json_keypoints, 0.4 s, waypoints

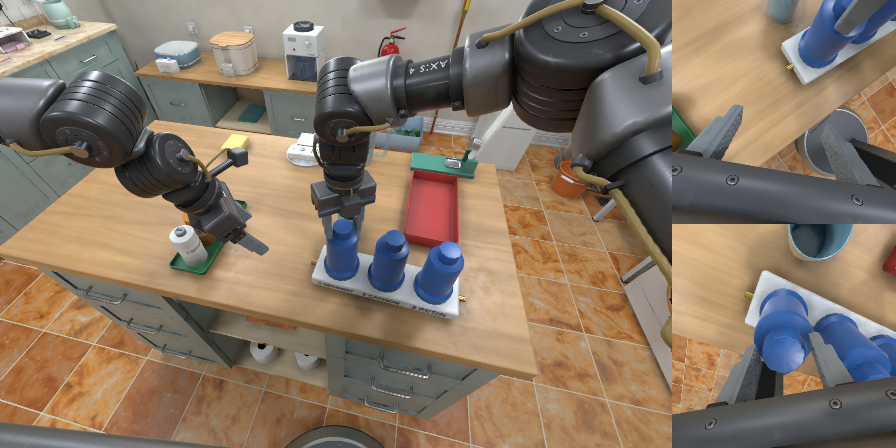R 520 27 177, 0 0 -100, 44 -90 0, 53. L 470 198 206, 24 -35 -91, -82 -57 0, 85. Base. Head 5 49. Camera 129 7 637, 65 6 -75, 9 -100 0
{"right": {"points": [520.0, 27.4, 297.1, 503.7, 59.7, 177.0, 535.7, -5.9, 177.2]}, "left": {"points": [441.7, 239.5, 315.1, 427.2, 167.8, 206.4, 513.4, 227.8, 206.1]}, "base": [0.0, 0.0, 0.000], "head": [0.086, 0.853]}

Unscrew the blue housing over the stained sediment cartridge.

{"right": {"points": [518.6, 27.1, 293.9, 507.3, 48.8, 173.8, 530.8, 4.6, 174.0]}, "left": {"points": [441.1, 239.3, 315.3, 426.6, 167.6, 206.6, 512.8, 227.6, 206.4]}}
